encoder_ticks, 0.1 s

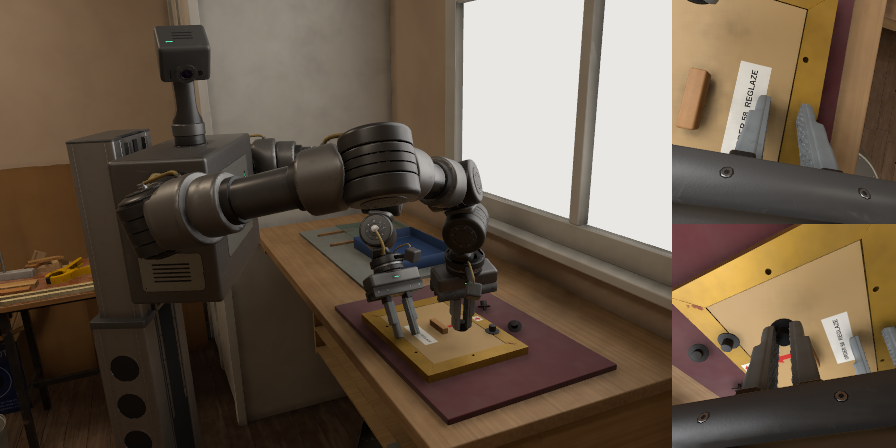R joints 107 21 -116 91 -56 19 59, 569 -124 79, 1 22 -97, -97 -24 -7, 12. L joints 91 8 -104 110 -47 -22 121, 466 -88 43, 23 -51 -82, -90 -44 2, 26. Torso joints 669. Base. Camera 414 -1068 556, -7 96 -28, 100 6 -5
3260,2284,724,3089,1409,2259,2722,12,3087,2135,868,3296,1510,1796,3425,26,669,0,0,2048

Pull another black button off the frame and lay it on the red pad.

3206,2267,743,2919,1450,2328,2691,0,3073,2121,854,3274,1510,1790,3412,26,668,0,0,2048
